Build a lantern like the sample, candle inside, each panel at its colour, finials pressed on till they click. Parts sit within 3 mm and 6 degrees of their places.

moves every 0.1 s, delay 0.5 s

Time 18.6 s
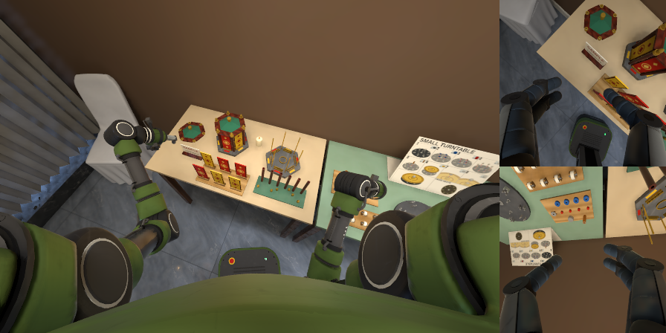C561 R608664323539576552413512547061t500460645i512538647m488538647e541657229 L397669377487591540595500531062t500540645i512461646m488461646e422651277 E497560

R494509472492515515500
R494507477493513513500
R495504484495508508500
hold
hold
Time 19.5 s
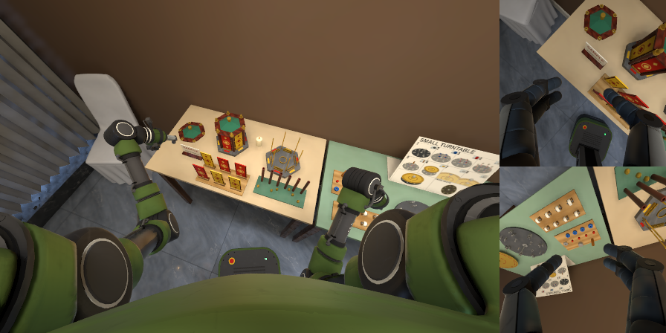C561 R605669310529590532426500567061t500460645i512538647m488538647e542658234 L397669377487591540595500531062t500540645i512461646m488461646e422651277 E497560

B506489481
B510481466
B514473452
L506499502 B517466440
B520461432
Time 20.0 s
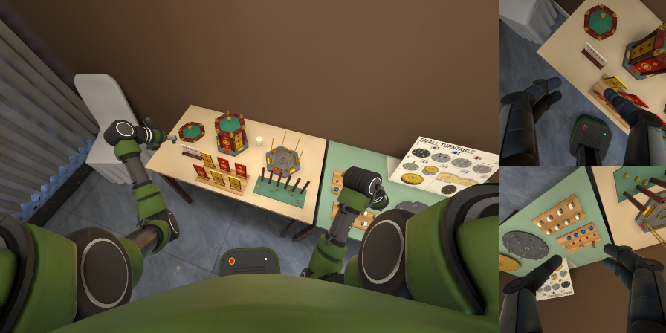C561 R604669309529591531426500567061t500460645i512538647m488538647e543658234 L397669377487591540595500531062t500540645i512461646m488461646e423651278 E497560

B521458426
B521456422
B521455421
B520457424
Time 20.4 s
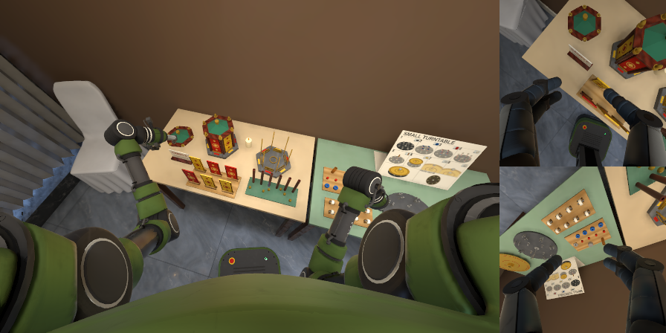C560 R606669310529590532426500567061t500460645i512538647m488538647e547658235 L398669377488591540595500530062t500540645i512461646m488461646e428652281 E497560

B519460430
B517465438
B515471448
B511479461
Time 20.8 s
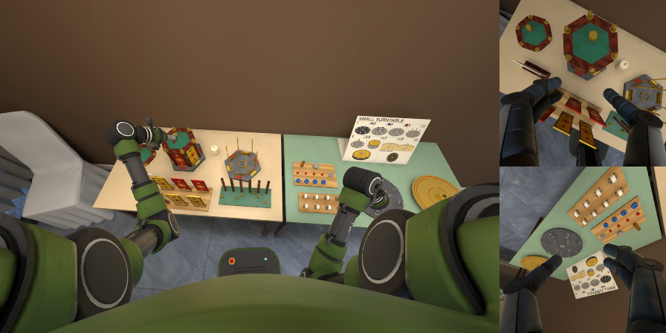C561 R604669309529591531426500567061t500460645i512538647m488538647e545658233 L397670376487591540595500531062t500540645i512461646m488461646e426651279 E497560

B507487476
R496497497 B503495490
hold
hold
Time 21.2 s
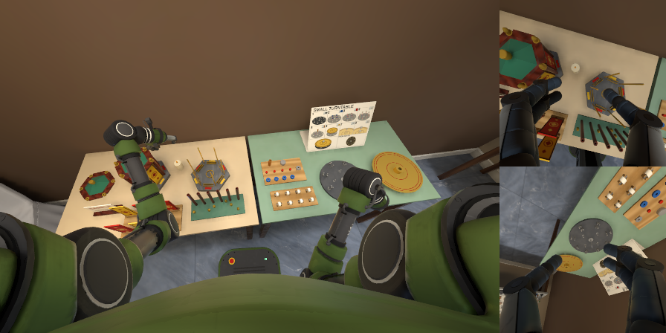C561 R604670309528591531426500567061t500460645i512538647m488538647e542658233 L396669376487591540595500531062t500540645i512461646m488461646e423651278 E497560

hold
hold
hold
hold
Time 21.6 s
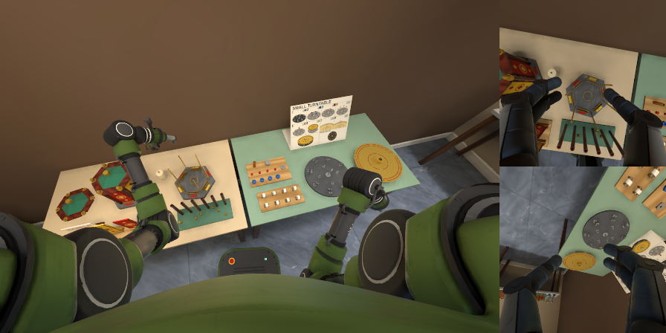C561 R604670309528591531426500567061t500460645i512538647m488538647e541658233 L396669376487591540595501531062t500540645i512461646m488461646e421651276 E497560

hold
hold
hold
hold
